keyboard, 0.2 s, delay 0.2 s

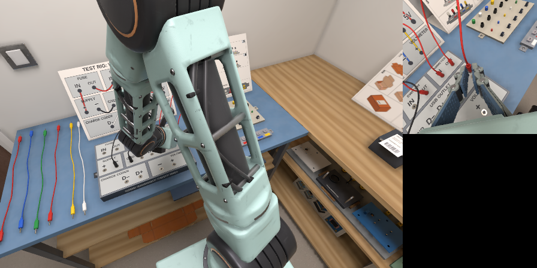R -92 559 495, 22 70 68, 96 -3 -27, 10. Base. Camera 684, 0 75 66, 100 0 0

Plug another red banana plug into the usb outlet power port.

> f8 x10
